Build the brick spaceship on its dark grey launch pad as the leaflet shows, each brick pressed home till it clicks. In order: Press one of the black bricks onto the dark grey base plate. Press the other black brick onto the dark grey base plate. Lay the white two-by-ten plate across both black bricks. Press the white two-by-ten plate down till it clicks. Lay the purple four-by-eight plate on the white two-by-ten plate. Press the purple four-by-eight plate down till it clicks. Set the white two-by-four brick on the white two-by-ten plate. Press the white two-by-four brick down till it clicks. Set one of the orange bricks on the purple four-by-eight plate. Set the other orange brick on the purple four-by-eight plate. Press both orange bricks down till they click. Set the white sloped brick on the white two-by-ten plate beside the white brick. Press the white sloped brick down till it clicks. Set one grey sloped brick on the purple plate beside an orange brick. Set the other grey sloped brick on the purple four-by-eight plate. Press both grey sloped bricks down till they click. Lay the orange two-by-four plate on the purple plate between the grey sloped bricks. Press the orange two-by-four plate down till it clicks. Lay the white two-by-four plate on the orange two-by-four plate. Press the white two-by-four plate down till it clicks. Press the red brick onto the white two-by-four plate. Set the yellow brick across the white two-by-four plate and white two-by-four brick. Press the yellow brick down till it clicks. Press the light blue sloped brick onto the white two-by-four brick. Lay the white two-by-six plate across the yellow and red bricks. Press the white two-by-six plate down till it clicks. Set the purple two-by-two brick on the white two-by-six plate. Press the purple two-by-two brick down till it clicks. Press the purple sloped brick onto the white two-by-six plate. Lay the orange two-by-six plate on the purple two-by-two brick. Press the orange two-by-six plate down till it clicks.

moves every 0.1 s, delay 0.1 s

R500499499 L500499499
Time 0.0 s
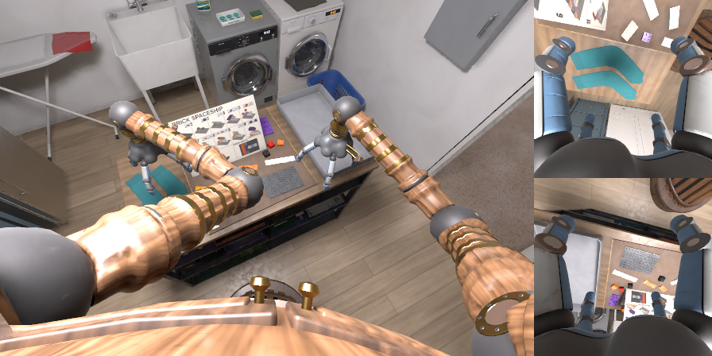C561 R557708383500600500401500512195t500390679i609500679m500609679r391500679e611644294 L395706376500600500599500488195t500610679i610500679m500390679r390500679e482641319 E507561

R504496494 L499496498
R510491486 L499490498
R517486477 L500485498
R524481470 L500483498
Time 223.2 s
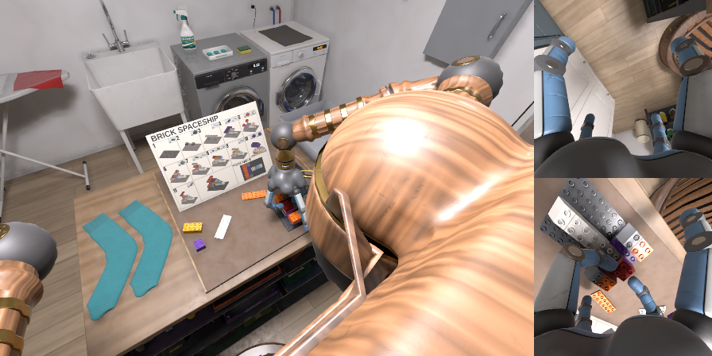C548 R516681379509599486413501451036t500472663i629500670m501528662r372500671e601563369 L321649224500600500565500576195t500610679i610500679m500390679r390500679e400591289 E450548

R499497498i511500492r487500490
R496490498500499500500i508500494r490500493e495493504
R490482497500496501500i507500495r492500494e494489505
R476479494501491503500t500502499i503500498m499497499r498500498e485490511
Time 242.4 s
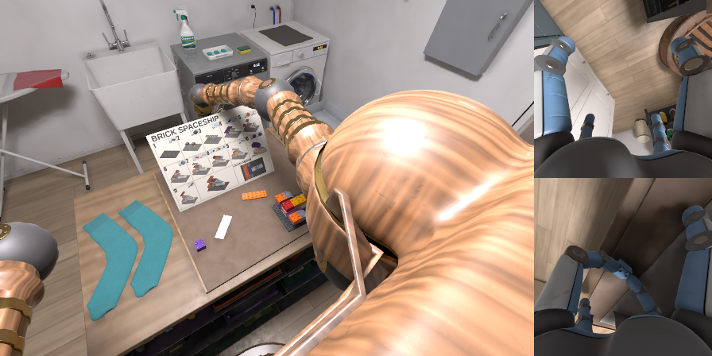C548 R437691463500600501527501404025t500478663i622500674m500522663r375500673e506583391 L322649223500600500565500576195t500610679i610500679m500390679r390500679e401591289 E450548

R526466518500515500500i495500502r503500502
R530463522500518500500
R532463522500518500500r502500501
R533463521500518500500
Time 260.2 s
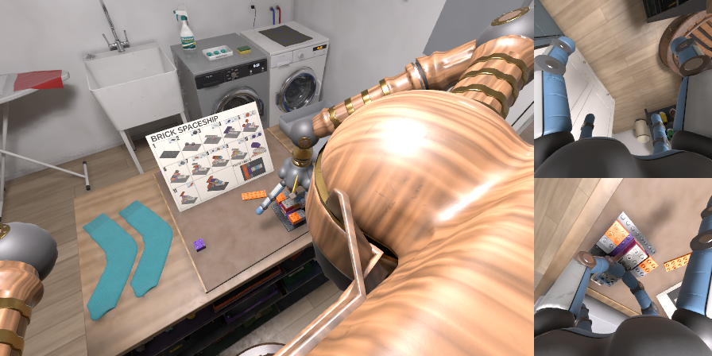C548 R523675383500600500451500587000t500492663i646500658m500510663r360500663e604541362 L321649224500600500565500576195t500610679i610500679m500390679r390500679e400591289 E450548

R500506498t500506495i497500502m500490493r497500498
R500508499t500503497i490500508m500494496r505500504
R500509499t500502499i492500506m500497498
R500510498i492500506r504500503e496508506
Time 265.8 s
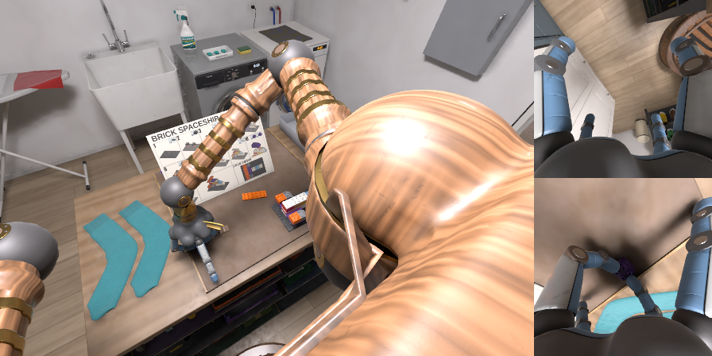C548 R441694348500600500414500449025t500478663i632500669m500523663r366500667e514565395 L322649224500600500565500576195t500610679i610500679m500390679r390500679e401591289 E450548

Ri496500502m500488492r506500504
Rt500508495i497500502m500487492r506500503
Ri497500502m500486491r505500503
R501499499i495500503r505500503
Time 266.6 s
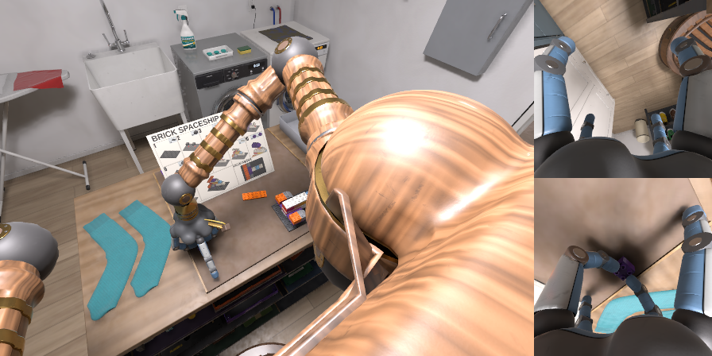C548 R445690349500600500414500449024t500478664i624500673m500522663r380500675e520560395 L322649224500600500565500576195t500610679i610500679m500390679r390500679e402591289 E450548

R543483516500501500500i495500502r504500502e541475499
R546482518i495500502e545474496
R546482518e546473493
R546483518i497500501r501500500e546473490
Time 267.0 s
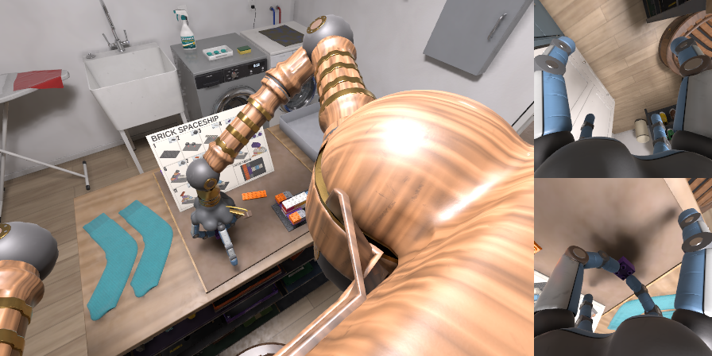C548 R463683357500600500413500450024t500478664i618500676m500522663r384500677e541548393 L322649224500600500565500576195t500610679i610500679m500390679r390500679e401591289 E450548

R546483518e545472487
R546483518500501499500e544471484
R546483518e542471481
R546483517e540471478
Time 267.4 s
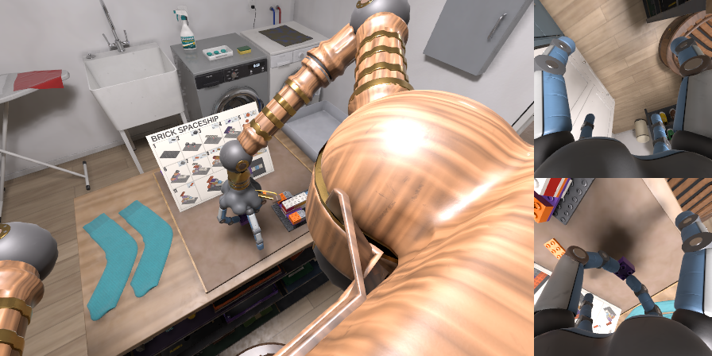C548 R484675365500600500413500451024t500478663i616500677m500522663r385500677e562534386 L322649224500600500565500576195t500610679i610500679m500390679r390500679e401591289 E450548

R547484518e538472476
R544487517500501500500e533476476
R527492510
hold
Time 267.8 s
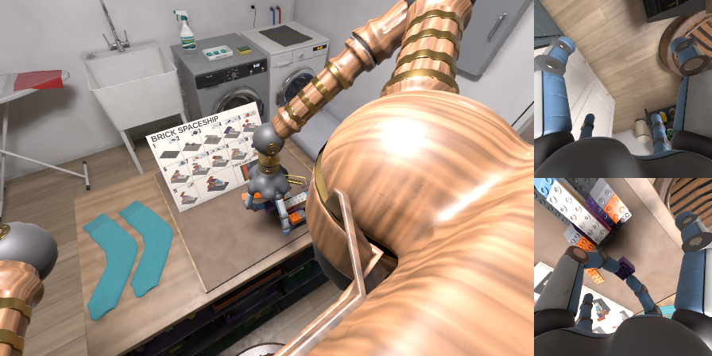C548 R503670373500600500413500451024t500478664i616500677m500522663r385500677e576524376 L322649224500600500565500576195t500610679i610500679m500390679r390500679e400591289 E450548

R499500499
R498500499501500499500
hold
hold
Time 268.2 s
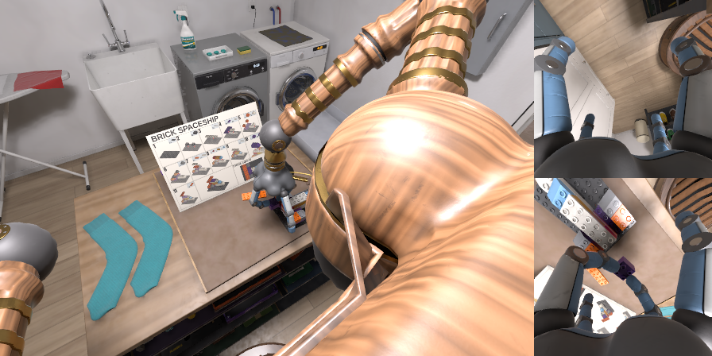C548 R503670373500600500413500451024t500478664i616500677m500522663r385500677e576524376 L322649224500600500565500576195t500610679i610500679m500390679r390500679e401591289 E450548

R501499498
hold
R510499503t500513491i501500500m501481487r498500499e515507495
R528499511t500515489m501478483r499500500e544519482
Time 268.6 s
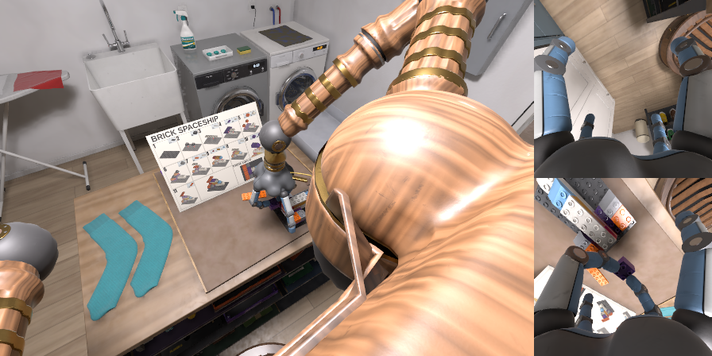C548 R504670374500600500413500451024t500478663i616500677m500522664r385500677e579525375 L322649224500600500565500576195t500610679i610500679m500390679r390500679e401591289 E450548

R536501513m500477483e554527476
R529506508i499500500e541530482
R515507504500501500500t500515488r501500500e522524492
Re507512499
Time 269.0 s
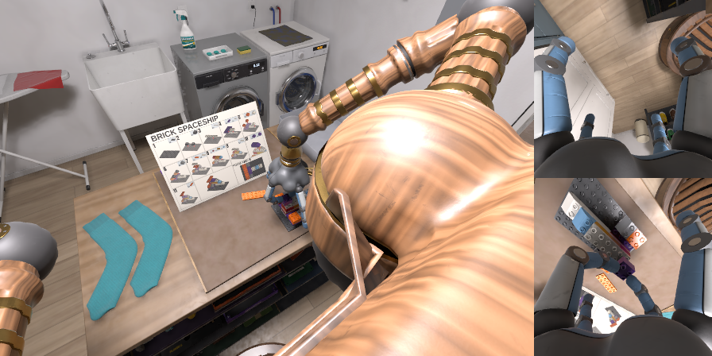C548 R516671378500600500413500451024t500479664i616500677m500522664r384500677e597536366 L321648224500600500565500576195t500610679i610500679m500390679r390500679e400591289 E450548

hold
R499499498
hold
hold
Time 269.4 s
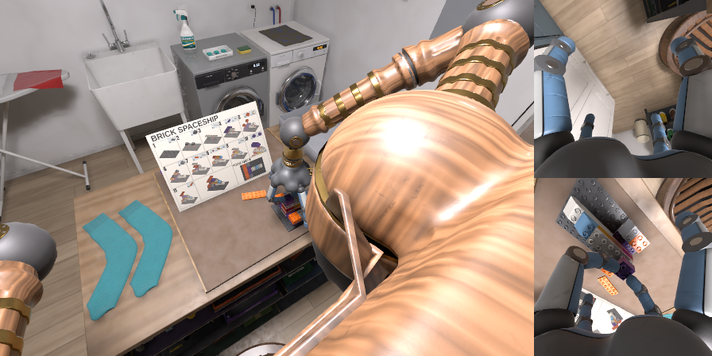C548 R517671379500600500412500452024t500479664i616500677m500523664r385500677e598536366 L321649224500600500565500576195t500610679i610500679m500390679r390500679e401591289 E450548

hold
R501499498
hold
hold
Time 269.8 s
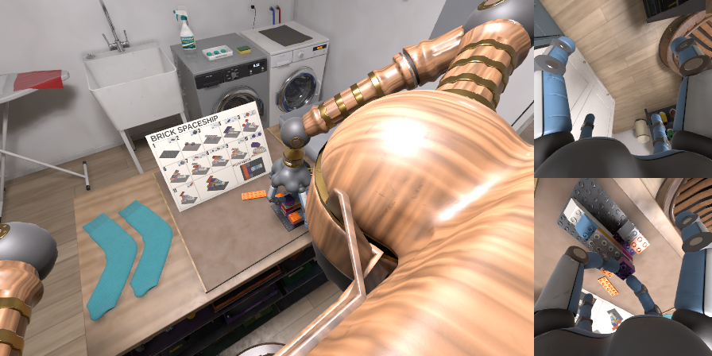C548 R517671379500600500412500452024t500479664i616500677m500523664r384500677e598536366 L321649224500600500565500576195t500610679i610500679m500390679r390500679e400591289 E450548

hold
hold
R501501499
R501503499500499500500
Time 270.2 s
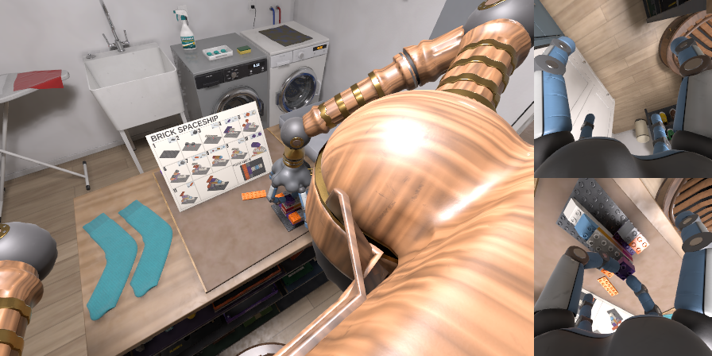C548 R517672379500600500412500452024t500479664i616500677m500523664r384500677e598536366 L321649224500600500565500576195t500610679i610500679m500390679r390500679e400591289 E450548

R501504499
R500503499
R500503498
R500505498
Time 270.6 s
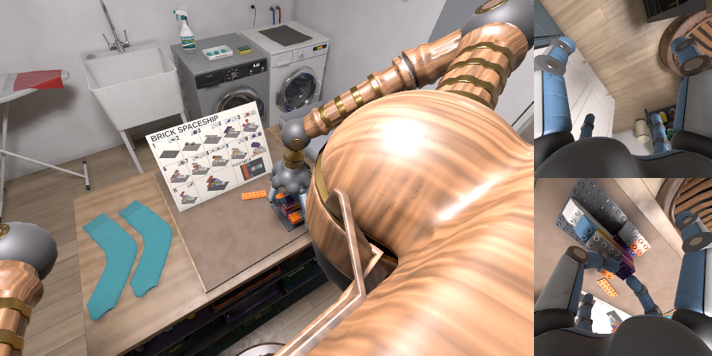C548 R517673379500600500413500451024t500479663i616500677m499523664r384500677e598538366 L321649224500600500565500576195t500610679i610500679m500390679r390500679e400591289 E450548

R500507498
R500509499
R500510499
R500510499
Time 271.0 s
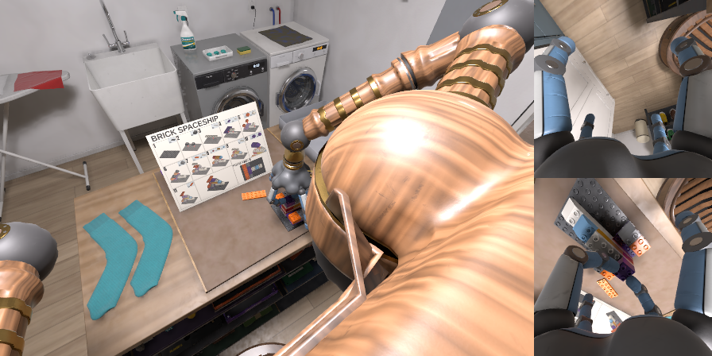C548 R517674380500600500413500451025t500478662i616500677m499522662r384500677e598539368 L321649224500600500565500576195t500610679i610500679m500390679r390500679e400591290 E450548

R500510499
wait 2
R500507499
R500505499
R500502499
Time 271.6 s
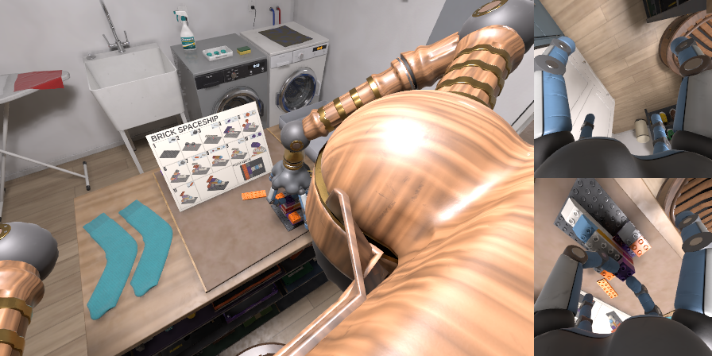C548 R517674379500600500413500451025t500478662i616500677m499522662r384500677e598539367 L321649224500600500565500576195t500610679i610500679m500390679r390500679e401591290 E450548

R500501499
R500501499
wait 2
R499501499
R498501499
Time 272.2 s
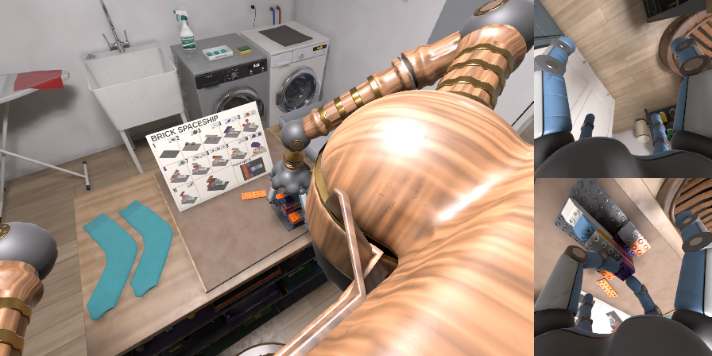C548 R517674379500600500413500451025t500478663i616500677m499522663r384500677e598538367 L321649224500600500565500576195t500610679i610500679m500390679r390500679e400591289 E450548

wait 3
R500501499
hold
hold
R500503499
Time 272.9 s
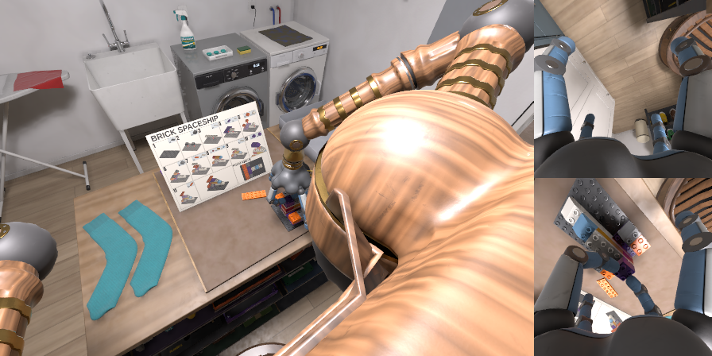C548 R517674379500600500413500451025t500478663i616500677m499522663r384500677e598538367 L321649224500600500565500576195t500610679i610500679m500390679r390500679e400591289 E450548

R500505499
R500507499
R501509499
R501510499
R500512499
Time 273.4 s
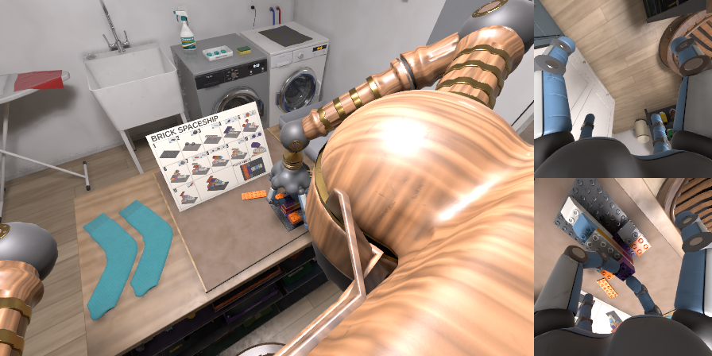C548 R517674380500600500413500451025t500478662i616500677m499523662r384500677e598539368 L321649224500600500565500576195t500610679i610500679m500390679r390500679e400591290 E450548

hold
hold
R501508499
R501505499
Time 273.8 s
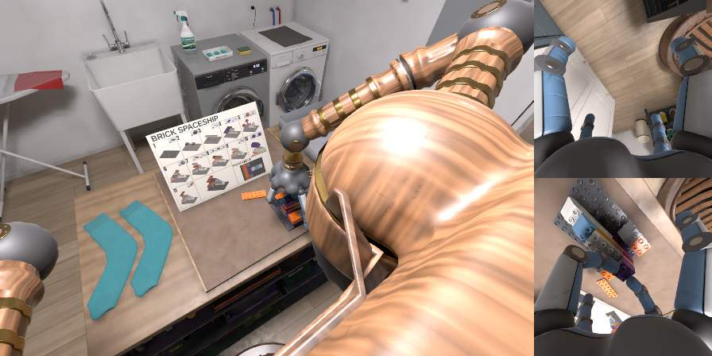C548 R517674380500600500413500451025t500478661i616500677m499523661r384500677e598539368 L321649224500600500565500576195t500610679i610500679m500390679r390500679e401591290 E450548

R500503499
R500501499
hold
hold
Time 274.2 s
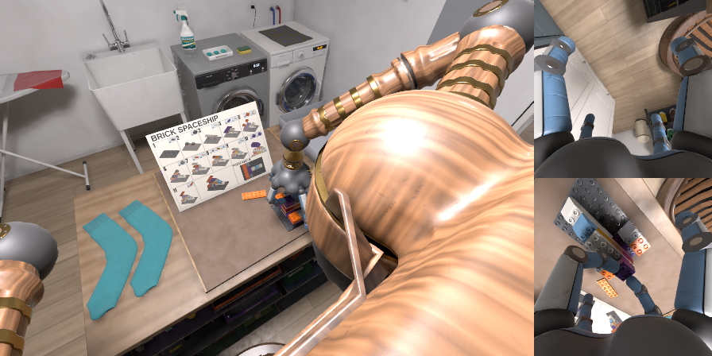C548 R517674379500600500413500451025t500478662i616500677m499523662r384500677e598539367 L321648224500600500565500576195t500610679i610500679m500390679r390500679e400591290 E450548

hold
R500501499
R499500500
hold
R500500499
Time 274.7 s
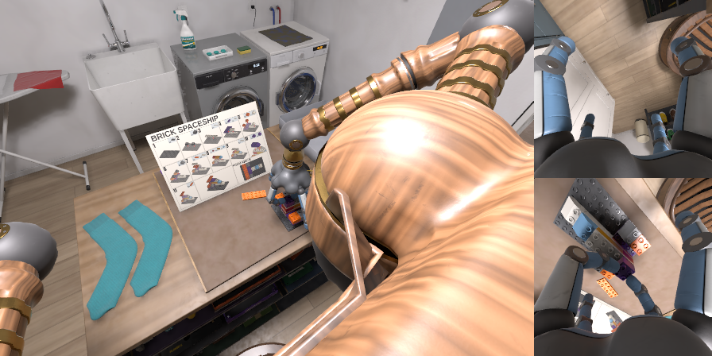C548 R517674379500600500413500451025t500478663i616500677m499523663r384500677e598539367 L321649224500600500565500576195t500610679i610500679m500390679r390500679e400591289 E450548

Re496499503
R501500498
hold
hold
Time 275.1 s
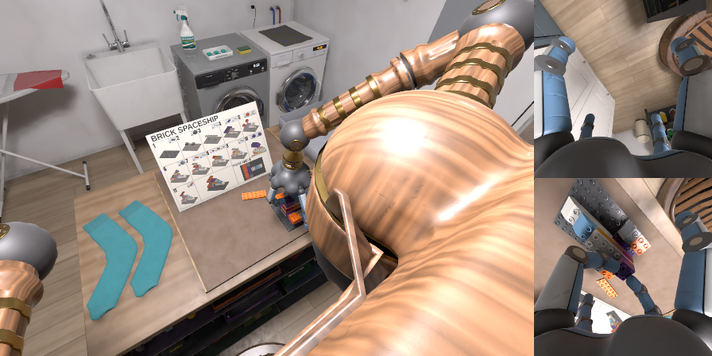C548 R517674379500600500413500451024t500479663i616500677m499523663r384500677e597538367 L321649224500600500565500576195t500610679i610500679m500390679r390500679e400591289 E450548

hold
Rt500514490m501478484
R501499499t500511493m501484489
Rt500504498m500494497
Rt500499500m500501500
Rt500498500
Rt500497500m500502500
Rt500497500m500503500
R500499498t500495500i506500498m500505500r494500497
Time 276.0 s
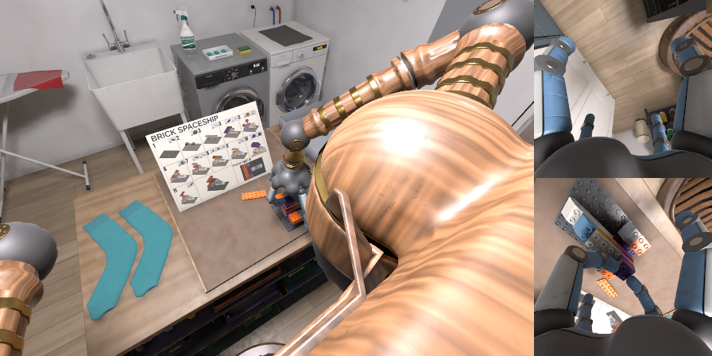C548 R517674379500600500413500451028t500476663i616500677m499524664r384500677e598538367 L321649224500600500565500576195t500610679i610500679m500390679r390500679e400591289 E450548

Ri515500492r482500491
Ri517500490m501502500r480500488
Ri516500490r481500488
R500498499i514500491r486500490
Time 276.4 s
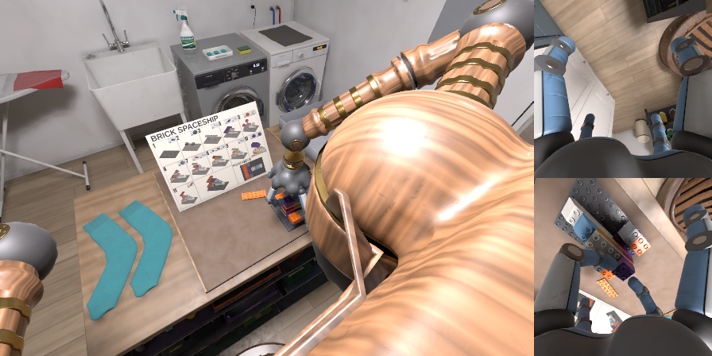C548 R517674379500600500413500451036t500472663i631500669m500528663r367500668e598538367 L321649224500600500565500576195t500610679i610500679m500390679r390500679e400591289 E450548

R500494499i511500492r491500493
R500489498t500503500i508500493m500496500r495500496
R500491498t500505500m500494500
R500496498t500505499m500494499
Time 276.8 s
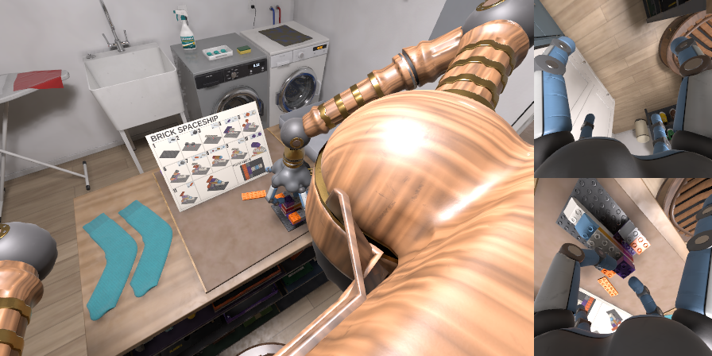C548 R517671379500600500413500451033t500474663i642500661m500526664r356500659e598535366 L321649224500600500565500576195t500610679i610500679m500390679r390500679e400591289 E450548

Rt500505499m500494499
R501498499t500505500m500494500
Rt500504500m500495500
Rt500504501m500495500
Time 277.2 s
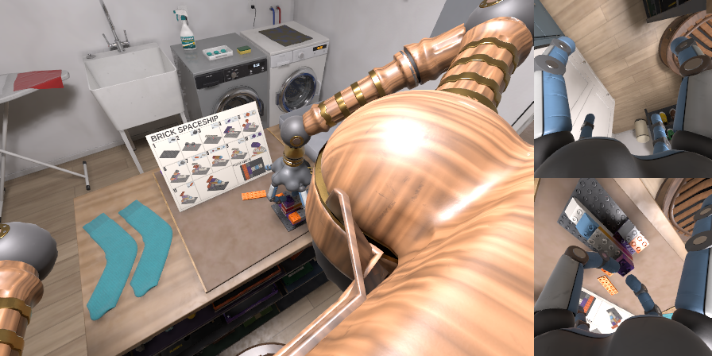C548 R517670379500600500413500451019t500480663i642500662m500519663r354500658e598535365 L321649224500600500565500576195t500610679i610500679m500390679r390500679e400591289 E450548

R500499498t500505500m500494499
R500498498t500505500m500495500
Rt500505500m500495500
Rt500505500m500495500
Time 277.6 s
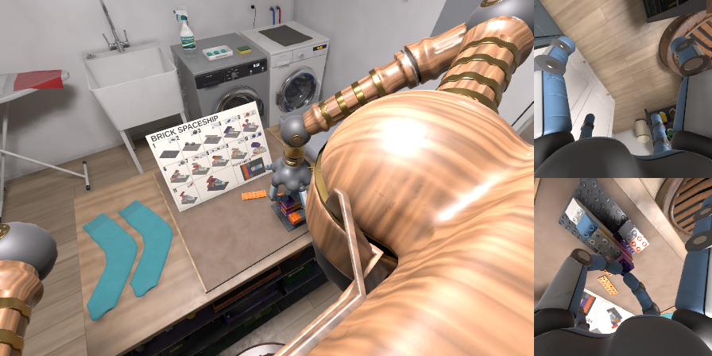C548 R517670379500600500413500451007t500486663i642500662m500513663r354500658e598535365 L321649224500600500565500576195t500610679i610500679m500390679r390500679e400591289 E450548

R500498499t500505500m500495500
R500499499t500505500m500495500
R500502498t500501499m500498498
R500506498t500506496i502500498m500491493r503500503
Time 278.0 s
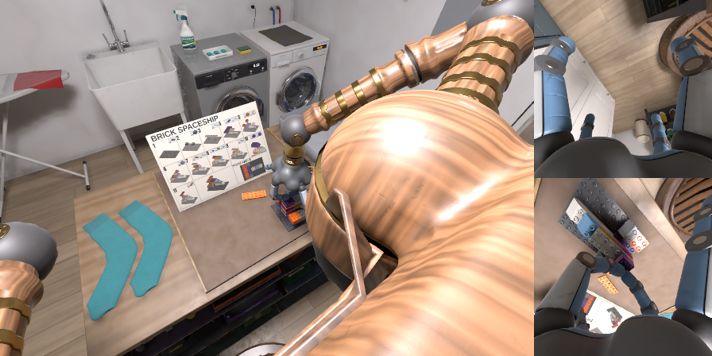C548 R517670379500600500413500451000t500491664i642500662m500508664r354500658e598535366 L321649224500600500565500576195t500610679i610500679m500390679r390500679e400591289 E450548

R500508499t500503498i495500504m500495497r507500506
R500507499t500502499m500496498r507500506
R500506498i498500501r506500505
R500507498t500506496i502500498m500490493r504500503
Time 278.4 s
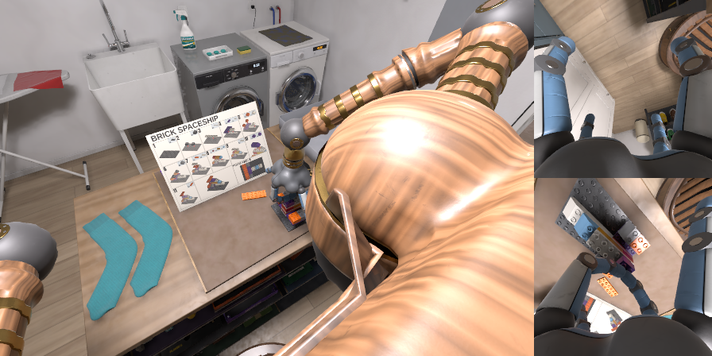C548 R517673379500600500413500451000t500492662i635500667m500507662r360500663e598538367 L321649224500600500565500576195t500610679i610500679m500390679r390500679e400591289 E450548

R500506498t500511491i502500498m500483486r505500503
R500507499t500513490i501500499m500480483r506500504
R501507499500501500500i499500500r508500505
Rr508500505
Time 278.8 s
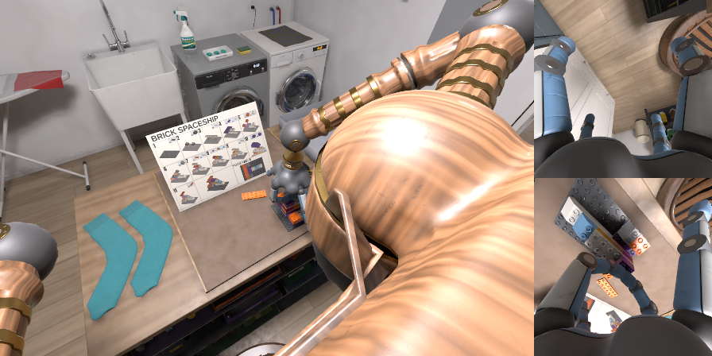C548 R517674379500600500413500451000t500493661i630500671m500507661r367500667e598539367 L321649224500600500565500576195t500610679i610500679m500390679r390500679e401591290 E450548

Ri501500499r508500505
Rr508500505
R501505499r508500505
R501501499r506500503
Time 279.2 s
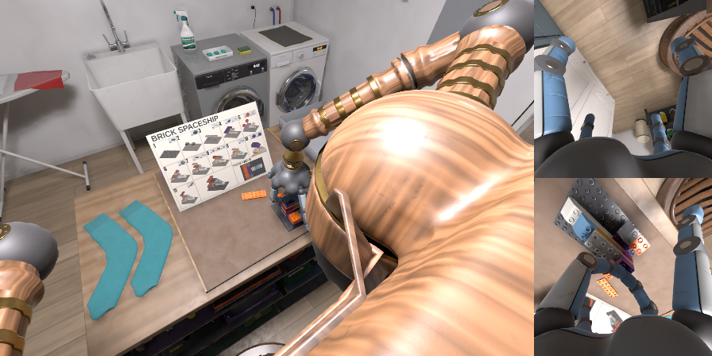C548 R517674379500600500412500452000t500493661i624500674m500507661r377500674e598539367 L321649224500600500565500576195t500610679i610500679m500390679r390500679e401591290 E450548

R500494499t500512491m500481485r503500501
R497487501500501500500t500504494i509500494m500490490r494500496e495489501
R491480503500504500500t500488499i517500488m500509498r483500490e491485503
R479476509500509500500t500482501i515500490m500524503r479500486e486489508
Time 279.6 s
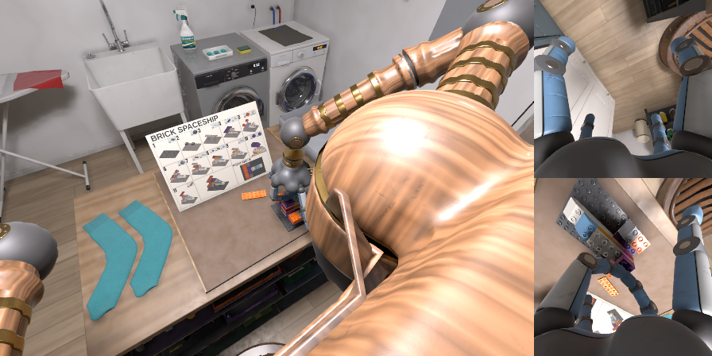C548 R516670379500600500412500453000t500492660i627500672m500506660r377500674e596534366 L321649224500600500565500576195t500610679i610500679m500390679r390500679e400591289 E450548

R467474516500513501500i517500487m500524504r484500489e478492514
R462474520500516501500t500486502r488500490
R460473521500517500500t500492501
R460472521500517500500e480511517
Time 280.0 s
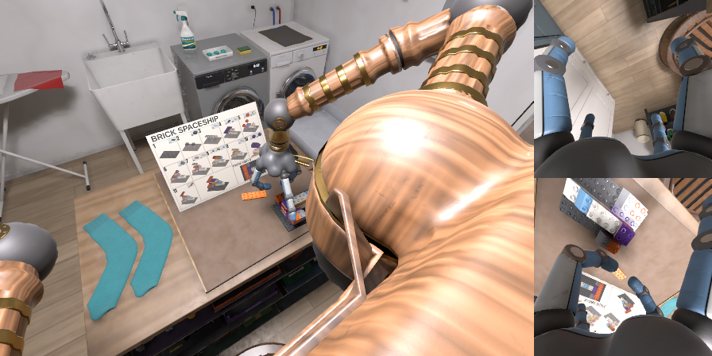C548 R502659387499600500404499473038t500472662i645500659m500529663r357500660e586531373 L321649224500600500565500576195t500610679i610500679m500390679r390500679e401591289 E450548

R461472520500517501500
R462473520499517501500
R461472522500517501500r499500500
R461472522500518501500
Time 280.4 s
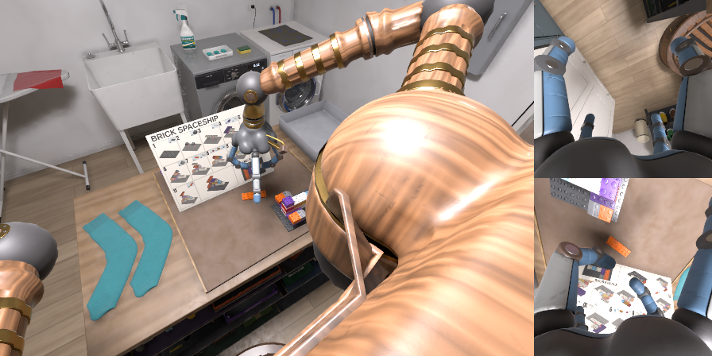C548 R484647397499600499400499500042t500469663i646500657m500531663r354500657e576532379 L322649224500600500565500576195t500610679i610500679m500390679r390500679e400591289 E450548

R462471523500518501500e473508515
R463471523500518501500e472510515
R464473523500519501500e467501513
R463473524500519501500e463495511
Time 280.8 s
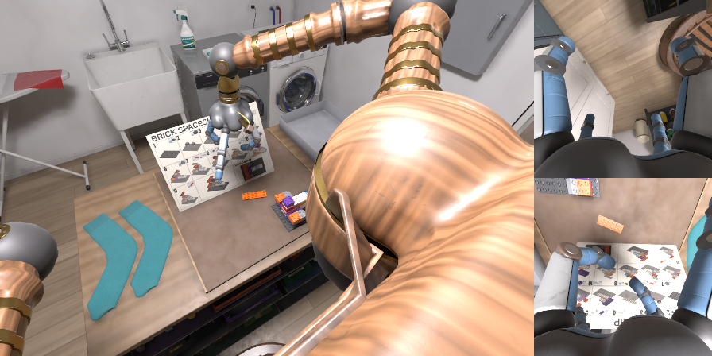C548 R467634408498600498404498528042t500469663i646500657m500531663r354500657e564533384 L322649224500600500565500576195t500610679i610500679m500390679r390500679e401591289 E450548

R462473524500518500500e460495510
R461473524500518500500e459496509
R461475525500519501500e458497508
R461481528500519501500e455501508
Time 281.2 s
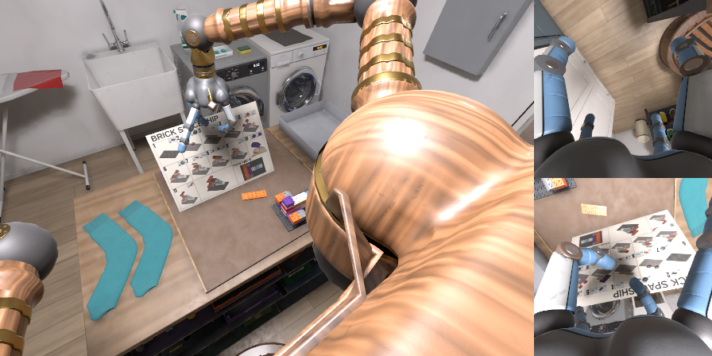C548 R450623420497600498416499555042t500469663i646500657m500531663r354500657e547530388 L322649223500600500565500576195t500610679i610500679m500390679r390500679e401591289 E450548

R461488529500518500500e452507508
R459498529500517501500e449513508
R459507529500516501500e447520507
R460513529500515500500e445525505
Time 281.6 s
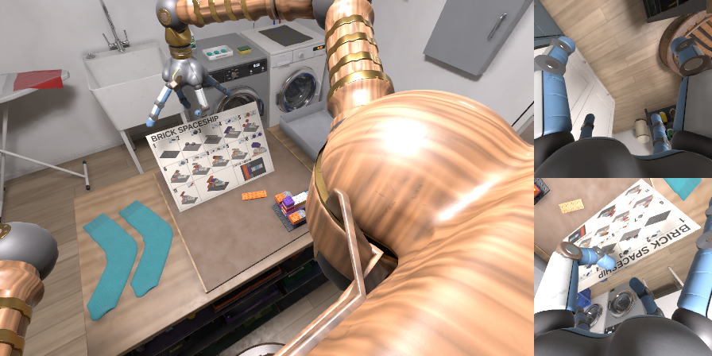C548 R432620433496600497435500576042t500469663i646500657m500531663r354500657e526535391 L322649223500600500565500576195t500610679i610500679m500390679r390500679e401591289 E450548

R461517528500515500500e443527502
R461521526501515501500e442530499
R462525523501515501500e441534495
R465532517501514500500e443538491
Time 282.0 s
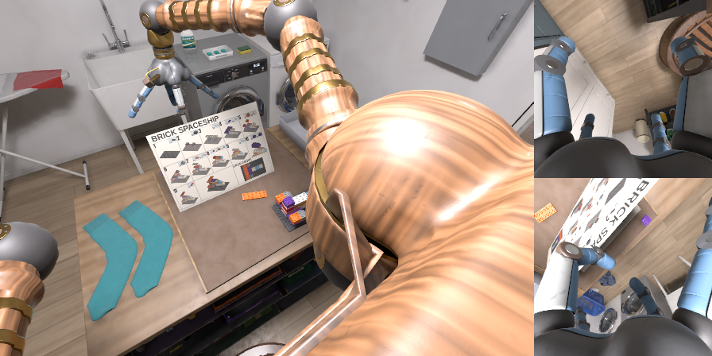C548 R414628446495600495455502589042t500469663i646500657m500531663r354500657e502547390 L322649223500600500565500576195t500610679i610500679m500390679r390500679e401591289 E450548

R469538510501512500500e447538488
R475544501502509500500e459537489
R479547492502507501500e472533491
R483548485e479530493
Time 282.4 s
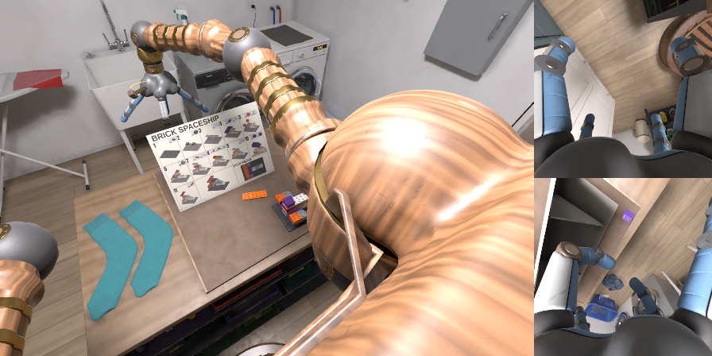C548 R401645449495600496471503596042t500469663i646500657m500531663r354500657e486561386 L322649223500600500565500576195t500610679i610500679m500390679r390500679e402591289 E450548

R484547480501499501500
R485546477501496501500
R486546477501493501500
R489546479501490501500e483528489
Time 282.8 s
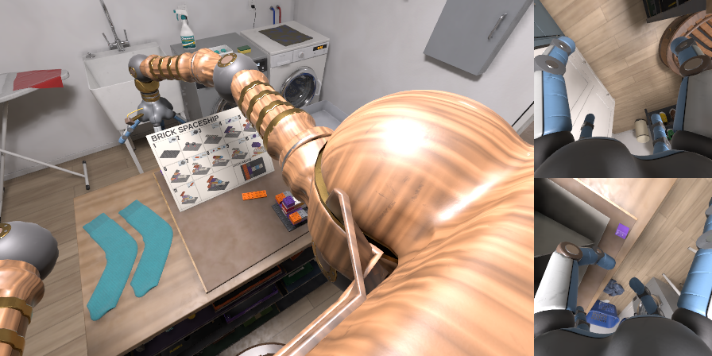C548 R393666442494600496469502595042t500469663i646500657m500531663r354500657e481573384 L322649223500600500565500576195t500610679i610500679m500390679r390500679e402591289 E450548

R492544480501488501500
R495535484502489501500
R499525488501491501500
R500511493
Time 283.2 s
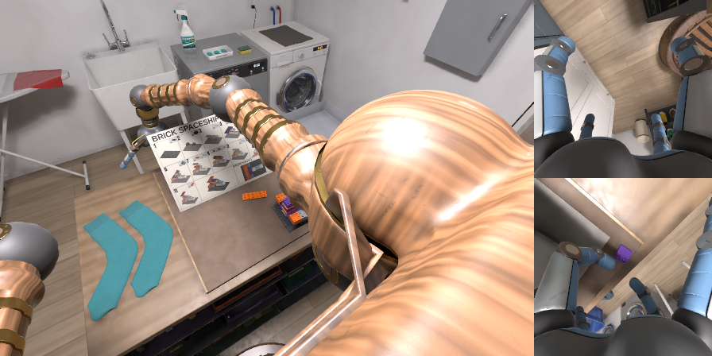C548 R390685435493600496454500589042t500469663i646500657m500531663r354500657e479581382 L322649223500600500565500576195t500610679i610500679m500390679r390500679e402591289 E450548

R501503497
hold
hold
hold
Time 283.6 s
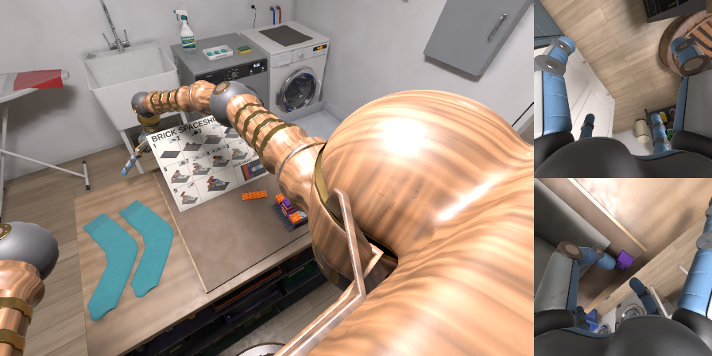C548 R390687434493600496451500587042t500469663i646500657m500531663r354500657e478582382 L322649223500600500565500576195t500610679i610500679m500390679r390500679e402591289 E450548

hold
R501497498
hold
R500498498
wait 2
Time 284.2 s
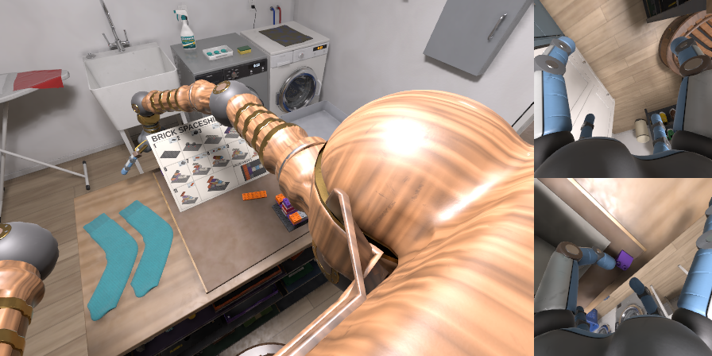C548 R390686434493600496452500587042t500469663i646500657m500531663r354500657e478582382 L322649223500600500565500576195t500610679i610500679m500390679r390500679e402591289 E450548

hold
R502506498501502500500
R502514499501504500500
R501517499500503500500
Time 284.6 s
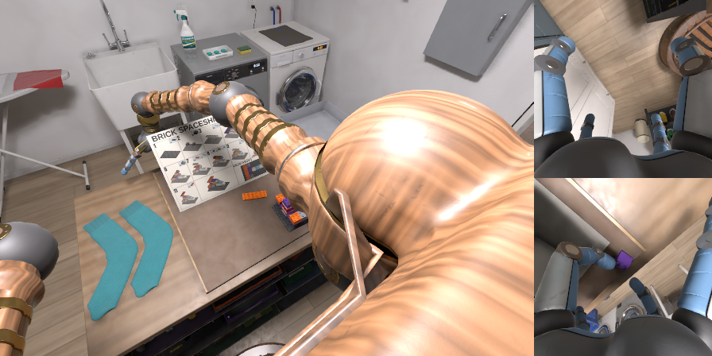C548 R390689434493600497453500588042t500469663i646500657m500531663r354500657e478584381 L322649223500600500565500576195t500610679i610500679m500390679r390500679e402591289 E450548

R501514498500502500500
R502507498
hold
R501498498
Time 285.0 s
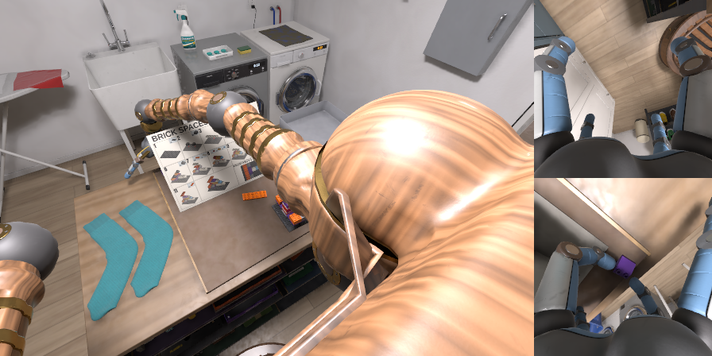C548 R390694434493600496456500590042t500469663i646500657m500531663r354500657e476588380 L322649223500600500565500576195t500610679i610500679m500390679r390500679e402591289 E450548

R501498498t500503500m500497500
Rt500509500m500491500
Rt500512500m500488500
Rt500503500m500498499
